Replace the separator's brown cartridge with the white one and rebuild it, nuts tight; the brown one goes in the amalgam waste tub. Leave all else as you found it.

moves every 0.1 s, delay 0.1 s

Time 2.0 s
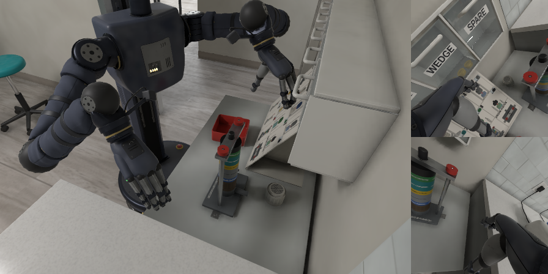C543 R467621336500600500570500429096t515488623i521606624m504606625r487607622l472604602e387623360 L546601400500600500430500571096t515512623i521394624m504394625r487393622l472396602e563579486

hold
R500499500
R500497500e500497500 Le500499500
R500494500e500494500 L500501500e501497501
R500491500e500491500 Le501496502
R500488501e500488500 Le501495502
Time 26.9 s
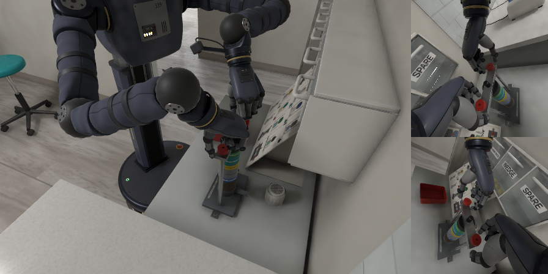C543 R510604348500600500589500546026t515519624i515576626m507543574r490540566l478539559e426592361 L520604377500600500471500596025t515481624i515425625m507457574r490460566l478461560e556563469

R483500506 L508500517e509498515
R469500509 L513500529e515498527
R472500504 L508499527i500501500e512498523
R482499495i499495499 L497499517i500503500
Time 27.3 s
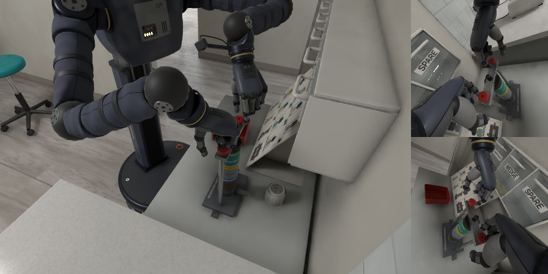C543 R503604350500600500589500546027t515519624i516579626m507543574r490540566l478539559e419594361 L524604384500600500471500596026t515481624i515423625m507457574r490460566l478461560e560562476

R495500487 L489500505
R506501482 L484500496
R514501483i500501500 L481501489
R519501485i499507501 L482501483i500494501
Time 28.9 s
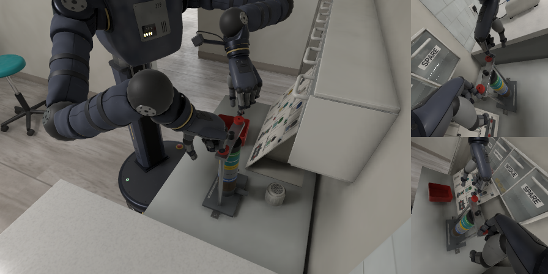C543 R500604346500600500589500546022t515519624i516568624m507543574r490540566l478539559e417593360 L519604388500600500471500596022t515481624i516431624m507457574r490460566l478461560e560562477

R520502494i498511502 L493502482i499491501
R517503504i498512502 L504501486
R514500515i499508501 L512499488i500499500
R511498521i500501500 L515498488i500502500
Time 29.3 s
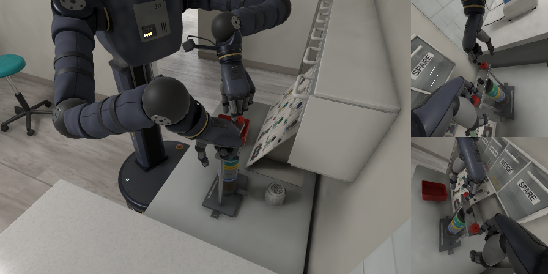C543 R507604343499600501589500546026t515519624i515576626m507543574r490540566l478539559e424591360 L516604380500600500471500596025t515481624i515424626m507457574r490460566l478461560e557562470

R506499516i501497500 L512499492
R501500507 L508499496
R500500503
hold
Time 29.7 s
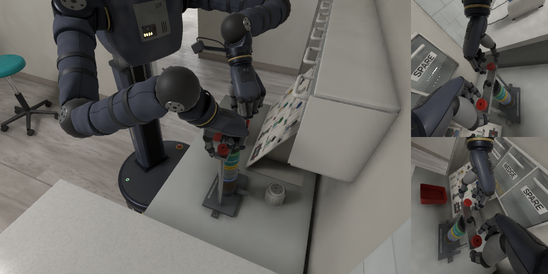C543 R510604349500600500589500546026t515519624i515576626m507543574r490540566l478539559e426592361 L521604377500600500471500596025t515481624i515425626m507457574r490460566l478461560e556562470

hold
Rt500504500i500494499 L500500501t500496500i500505500
Rt500505500i500493499 Lt500495500i500506500
Lt500495500i500506500
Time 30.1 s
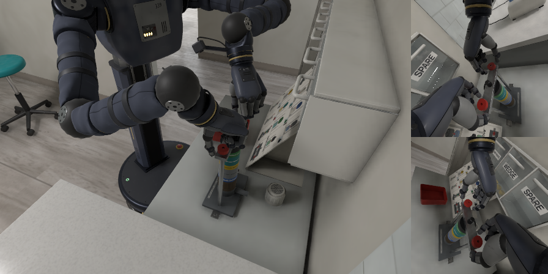C543 R510604350500600500589500546024t515519624i515574626m507543574r490540566l478539559e426592361 L521604377500600500471500596024t515480624i515426626m507457574r490460566l478461560e557562470

Rt500504500i500496500 Lt500496500i500507500
Rt500504500i500497500 Lt500496500i500507500
Rt500504500i500497500 Lt500496500i501507500
Rt500504500i500496500 Lt500495500i500502499
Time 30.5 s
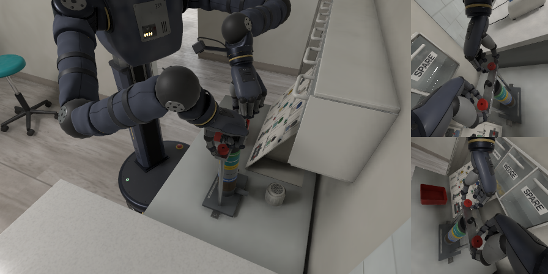C543 R510604349500600500589500546016t515525624i515567625m507543574r490540566l478539559e426592361 L522604377500600500471500596015t515475624i515433626m507457574r490460566l478461560e557562470

Rt500505500 Lt500497499i501506498
Rt500501500i499500500 Lt500492498i501512497m500500498r500500498l501499498
Rt500506498i500495498m500500499r500500499l501500499 Lt501487496i502517495m500500497r500500497
Rt501511497i502489497m500500497r500500497l501500497 Lt502486496i503517495m500500497l501499497
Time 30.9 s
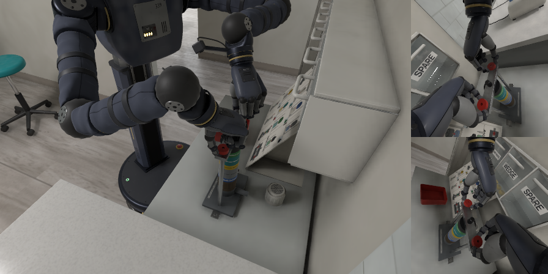C543 R510604349500600500589500546012t515527625i515566626m507543574r490540566l478539559e426592361 L522604377500600500471500596013t515473624i515435626m507457574r490460566l479461559e557562470

Rt501514496i502486496 Lt502485496i503517495m500500497r500500497
R499499500m500500497r500500497 Lm500500497r500500497l500500498
R499495500t501514496m500500497r500500497l500500498 L499495501m500500497l500500498
R500490500m500500497l500500498 L499491501m500500497r500500497l500500498
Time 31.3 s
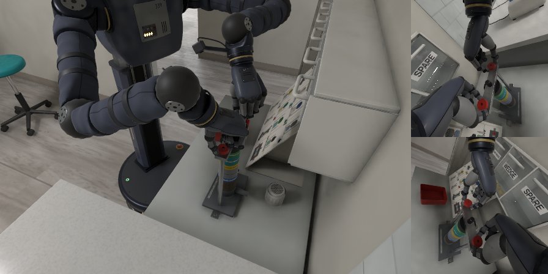C543 R510604349500600500589500546011t516529624i515565625m507544572r490540563l479539557e426592361 L522604377500600500471500596012t515473624i516436626m507457570r490460562l479460556e557562470

R500488501m500500497r500500497l500501498 L499489501
R500490501m500500497r500500497l501501498 L500490500m500500497r500499497l500499498
R500494500 L500493500
Rm500500497r499501498l500501498 Lm500500497r500499498l500499498
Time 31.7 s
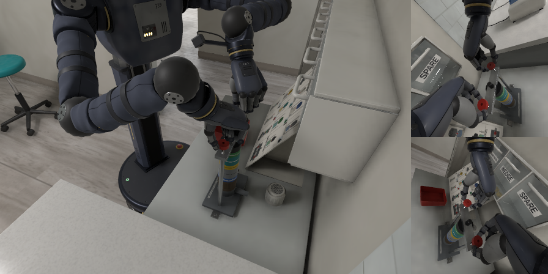C543 R510599349500600500589500546010t516529624i515565625m507544568r491540559l479540554e427590360 L521600377500600500471500596012t515473624i516436626m507456567r490460559l479460554e557560470

hold
Rt500513496m500500497r499501498l500501498 Lm500499498r500499498l500499498
R499500499 L499500501
R497500492500502500500 L495500506
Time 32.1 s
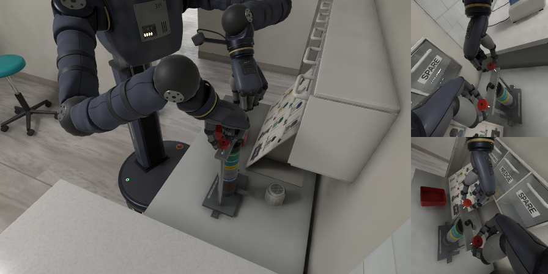C543 R510599349500600500589500546010t516529624i515565625m507544565r490541557l478541552e427590360 L521599377500600500471500596012t515473624i516436626m507456564r490459557l478459552e557560470

R494500483500504500500i502487496m500501499r500502499l500500499 L489501512t503486496i502516495r499498499
R491500472500507500500 L483509517e503501505
R488502464500509500500 L481520521
R486506457499510500500 L484531522
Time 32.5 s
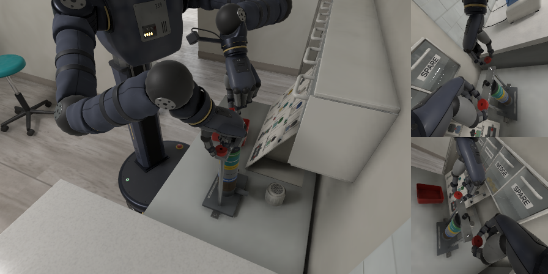C543 R507599342500600500592500540011t515529624i515565625m507544563r490543556l478542551e425588359 L517601382500600500471500596012t516473624i515436626m507455563r490457556l478458551e557560471

R485508453499511500500 L489540521
R484509452500511500500 L495546517
R484510451500511500500 L501548514e502523512
R484512452499511500500 L504548513
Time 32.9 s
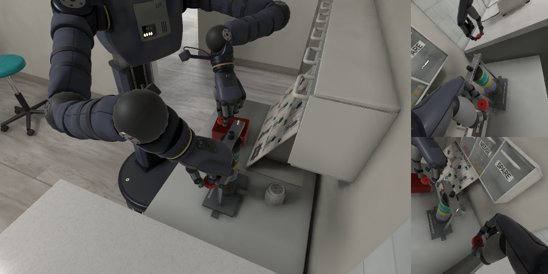C543 R501602321500600501597500525011t515529624i515565625m507545563r490543556l478541551e422585357 L512618391500600500471500596012t516473624i515436626m507455563r489457556l478458551e559570475

R485513453499511500500 L505548512
R486518458499510500500 L504548511
R489524465499508500500 L505548509
R493527478499505500500 L505546507t500485496e496522510
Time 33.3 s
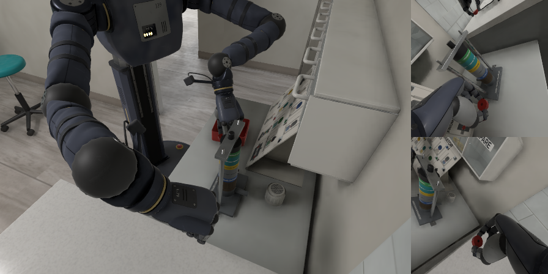C543 R495609301500600501600500508011t515529624i515565625m507545563r490543556l478541551e425578355 L513639396500600500471500596012t516473624i515436626m507455563r489457556l478458551e558581481

R498525490499502500500 L503542506e495518507
R500519497 L502534504e495516505
R500512500 L501527502e495514503
R500506501 L500519501e496510501
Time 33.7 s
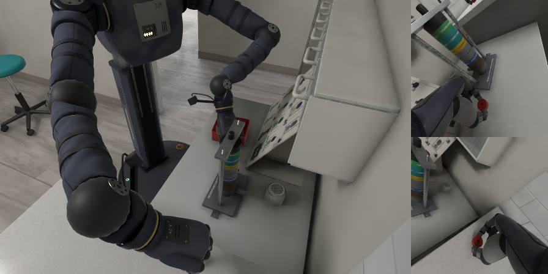C543 R493619294500600501600500504011t515529624i515565625m507545563r490543556l478541551e428577356 L515658398500600500471500596012t515473624i515436626m507455563r489457556l478458551e556590485

Rt501510498i502490498 L499511500t502489498i502512497
Rt500503499i500497499 L500505500t501496499i501504499
Rt500499500i500501500 Lt500501500i500499500
Rt500498500i500502500 Lt500502500i500498500
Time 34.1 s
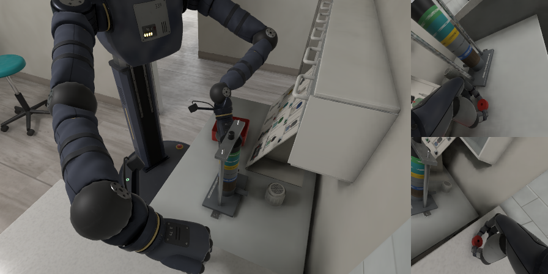C543 R493621294500600500600500504011t515529624i515565625m507545563r490543556l478541551e428579356 L515664399500600500471500596013t516474624i515436626m507455563r489457556l478458551e555593485

R500500500t500497500i500503500 Lt500503500i500497500
Rt500497500i500503500 Lt500504500i500496500
Lt500504500i500494500m500501505r500502504l501502504
Lt500501500m500501506l500501503
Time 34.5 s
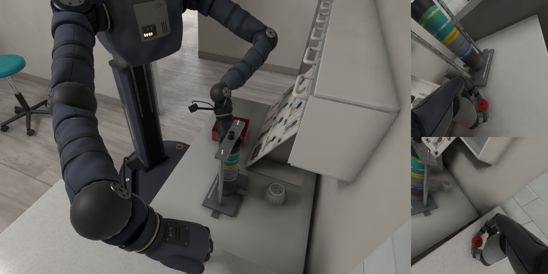C543 R493621294500600500600500504016t515526624i515568625m507545563r490543556l478541551e428579356 L515664399500600500471500596018t515477624i515433626m507455563r489457556l478458551e555593485

Rt500499500 Li500498499m499499507r500502507l501502506
Lm499500506r500501504
R500498500t500496500i500503500m500499504r500499502l500499501 Lm500500505l500500503
R500492500t500493500i500506500m500499506r500498506l501498505 Lr500500502l500500502
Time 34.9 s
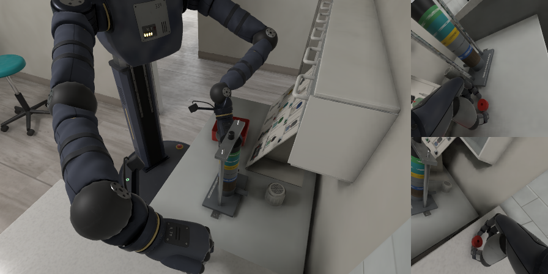C543 R493621294500600500600500504018t515524624i515570625m507545563r490543556l478541551e428578356 L515664399500600500471500596021t515478624i515429625m506456570r490459562l478461556e555593485

R500485500i500506500r500499505l500499504 L500498500t500505500i500495500m500500502r500500502
R500482500m499500506r500499503l501499506 L499492500l501501502
R500483500m499500506r500498504 L500485500r500500502l501500501
R500490500l501499504 L500482500l501500501
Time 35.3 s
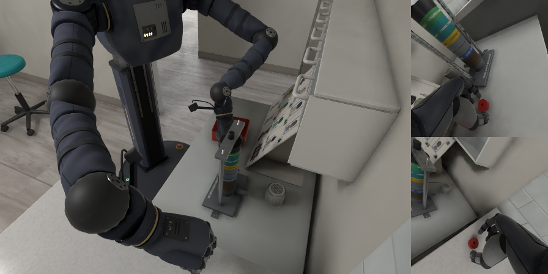C543 R493616294500600500600500504027t515518624i515576625m507544569r490541561l478540555e427576356 L515662399500600500471500596026t515481624i515425625m506456574r490459564l478461559e555593485

R500497500r500499503l500500502 L500484501
Rr500500502 L500490500
Rl500500501
Rr500501501
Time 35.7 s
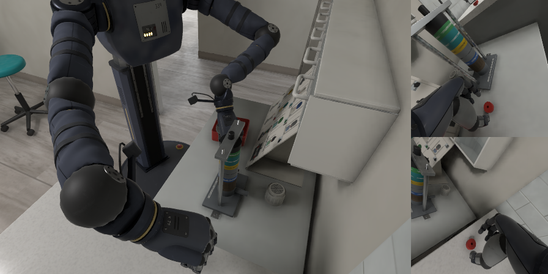C543 R493613294500600500600500504028t515517624i515576625m506543574r490539565l478539559e428575355 L515656399500600500471500596028t515483624i515423625m506456574r490459566l479461560e557590485

Rr500501501
hold
Rt500497501i501505501m500500504
Rt500488502i503514502m499501521
Rt500478501i506523501m499529545
Rt501475498i506522498m500555545
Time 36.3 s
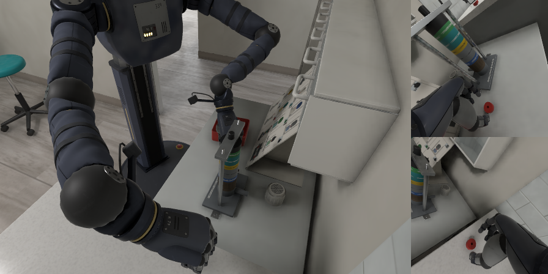C543 R493613294500600500600500504034t514513625i516582626m506543580r490540566l479539560e428575355 L515656399500600500471500596028t515483624i515423625m506456574r490459566l479461560e557590485

Rt501482497i503515497m501554529
Ri503507498m501539507
Rm501517500
hold
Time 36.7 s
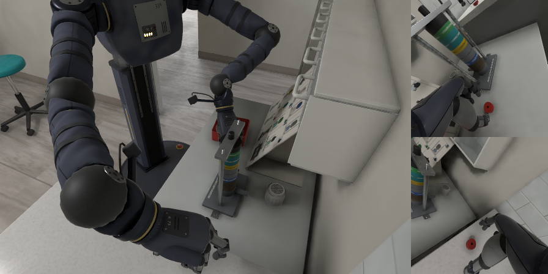C543 R493613294500600500600500504096t515489623i521604625m506599626r490540566l479539560e428575355 L515656399500600500471500596028t515483624i515423625m506456574r490459566l479461560e557590485

hold
hold
Lt500503500i500496501m500500504r500501501
Lt500512501i502486502m499496522r500504512l500501504
Lt500522500i504478500m498474543r499489540l501500525
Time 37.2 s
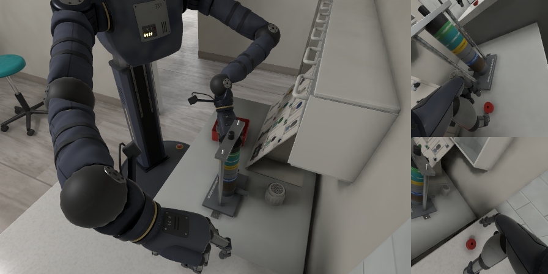C543 R493613294500600500600500504096t515488623i523606624m506606625r490540566l479539560e428575355 L515656399500600500471500596030t515484624i515421626m506457576r490460566l479461560e557590485

Lt500525499i505479499m498448545r497461554l497477546
Lt500519497i504484497m499447528r498434542l491444541
Lt500509498m500461509r499449518l492440520
Lt500503499i501497499m500481500r500468500l495457497
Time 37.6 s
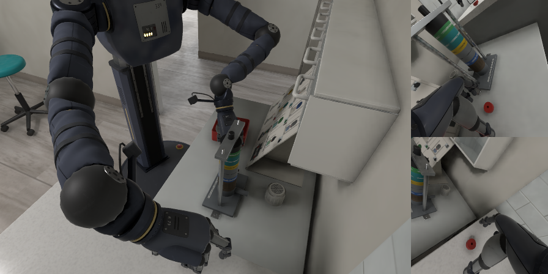C543 R493613294500600500600500504096t515488623i523606624m506606625r490540566l479539560e428575355 L515656399500600500471500596095t515511623i520397625m504406626r487414624l473426610e557590485

Lr500488498l501484494
Ll501493496
Ll501496498
hold
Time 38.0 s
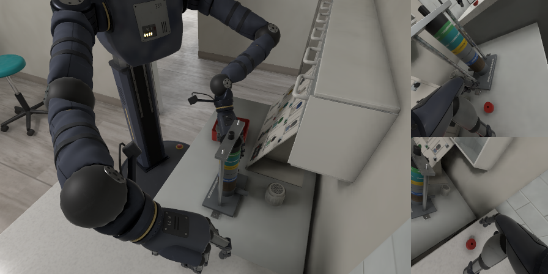C543 R493613294500600500600500504096t515488623i523606624m506606625r490540566l479539560e428575355 L515656399500600500471500596096t515512623i521395625m504394625r487394622l472398603e557590485

hold
R502497507500502500500t500513501i501492501m500492500 L499490500t500487501i500509501m500509500r500508500l500506503
R505495515500503500500t500517501i501488501m500488500 L498480500500501498500t500483501i500512501m500512500r500512500l500509505e504487496
R507494522500504500500i500487501m500488500 L496474498499504494500t500485501i500513500m500512500
R509492528500505500500t500512500i500488500m500488500e481518502 L492474495498506490500t500494500i500510499m500512500r500510499l500506503
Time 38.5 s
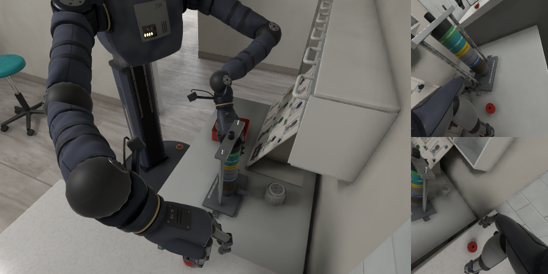C543 R494612297500600500600500501086t515498624i524598626m506599625r490540566l479539560e425579356 L515651398501600500471501596085t515502624i521403626m504401625r487401622l472400605e557587484

R510491532500506500500t500514500i500488500m500488500 L490480492498508487500t500496500i500504500m500505500r500509500l501508503
R512490536500506500500t500515500i500489500m500488500 L489487491498509484500i500504500m500505500r500504500l500504502
R514489538501507500500t500512500i500489500m500488500 L489493491498509484500t500495500m500500501r500503500l500504501
R514489540501507500500t500503500i500489500m500488500 L489496491498510484500t500491500i500505500m500501500
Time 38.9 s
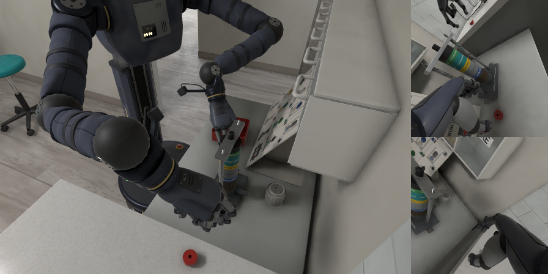C543 R498608311500600499600500492054t515515624i524583626m506584625r490540566l479539560e417587357 L511642395520598496483508598068t515494624i521412625m504411625r487412622l472409609e556582477

R514489541500507500500t500501500i500495500m500495500 L490498491498510484500t500499500i500501500m500502500l499500500
R514488540500507500500t500502500i500495500m500495500 L491499491497509484500t500502500i500499500l499496499e489494480
R514488540501507500500t500499500i500499500m500499500 L491500490497509484500l499496499
R514489540501508500500t500503499i500496499m500497499r500500499l500500499 L492501489498510484500l500498499
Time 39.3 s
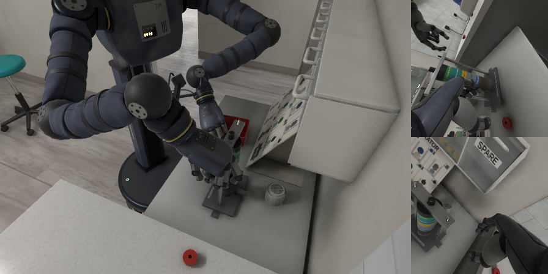C543 R504603329500600499598500481040t515520624i524574626m506575625r490540566l479539560e416592359 L508641391542590488501513599062t515490624i521415625m504413625r488413622l472412610e551580468

R515490540500508500500t500501500i500499500m500499500r499500500l501500500 L492502489498510484500
R514490540500507500500t500504500i500497500m500498500r500500499l500500499 L492502490497509484500l501501500
R514492540501507500500t500508499i499496499m500496499r500500498l500501498 L492502490497509484500
R513496538501507500500t499500500i500501500m501500500r500500501l501500500 L492502489498510484500
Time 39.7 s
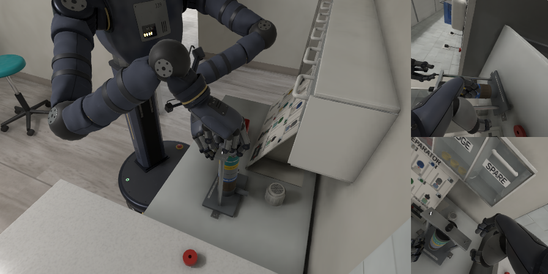C543 R510599347500600499595500470035t516522624i524571625m506572625r490540566l479539559e421594360 L505641385561576478519514597064t515492624i521414625m504413625r488413622l472410609e546580460

R511503532500505500500i500502500m500501500r500500501l501500501 L493503489498510484500e489506491
R509510525500504500500l500500501 L493504489498509485500e491517498
R505517515 L493504489498509485500e491522502
R502520506 L494503489497510484500e492520503
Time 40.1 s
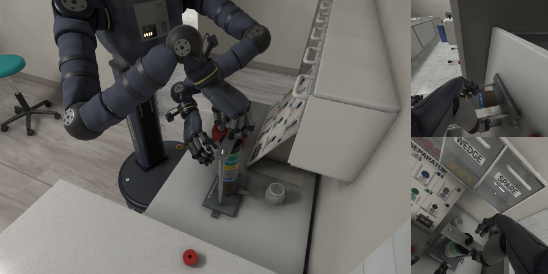C543 R515600362500600500592500461034t515522624i524571625m506572625r490540566l479539559e427596363 L502642380573559466536509593064t515493624i521413625m504413625r487413622l473411609e540583456

R500518501 L494503490497509485500e492512499
R499514500t500504500i500496500m500496500 L494503491498508487500e493508498
R500507500t500505500 L495502493499506490500e495507500
Ri500496500m500496500 L497502496499504493500e497507501
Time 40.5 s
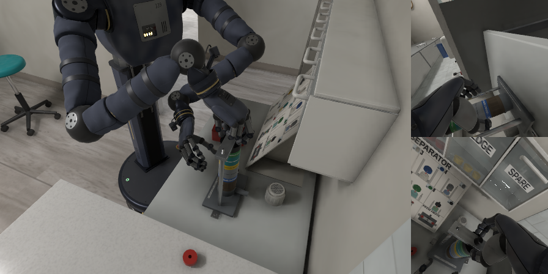C543 R515607363500600500592500461034t515522624i524571625m506571625r490540566l478539559e424600365 L500642374579540454549503587064t515493624i521413625m504413625r487413622l473411609e537589455

Rt500499500i500496500m500495500 L499501498499503497500e499504501
R500501500t501500500i501500500m501500500
Rt501506499i500498499m500498499r500500499 L501500500500500500500
Rt501512498i499496499m500497499r500500497l501500497
